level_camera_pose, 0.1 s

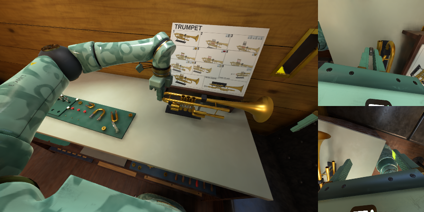R 423 285 110, 0 100 -1, 26 -1 -97, 110. L 7 350 373, -1 100 -1, 42 2 91, 12. Base. Head 15 48. Camera 525, 0 74 67, 100 0 0
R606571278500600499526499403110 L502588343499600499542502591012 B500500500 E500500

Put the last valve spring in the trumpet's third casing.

R606571277500600499526499403110 L518585344500600500541500591008 E499500
